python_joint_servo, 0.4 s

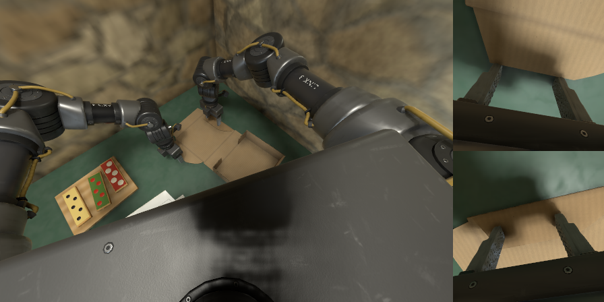R joints 81 3 -118 55 -61 8 25, 602 -115 20, 0 -1 -100, -86 -52 0, 70. L joints 83 11 -121 95 -59 -9 -66, 461 116 14, -1 1 -100, -86 -52 0, 70. Torso joints 782. Base. Head -19 65. Camera 107 -19 676, 41 -14 -90, -33 -95 0
right.servo_j([1.408, 0.049, -2.063, 0.955, -1.069, 0.138, 0.441])
right.gripper.move(0.070)
left.servo_j([1.447, 0.194, -2.115, 1.652, -1.027, -0.159, -1.150])
left.gripper.move(0.070)
torso.move(0.782)
base.move(0.000, 0.000, 0.000)
head.move(-0.333, 1.127)

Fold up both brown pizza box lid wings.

right.servo_j([1.395, 0.041, -2.069, 0.932, -1.059, 0.148, 0.428])
left.servo_j([1.489, 0.171, -2.081, 1.644, -1.055, -0.111, -1.134])
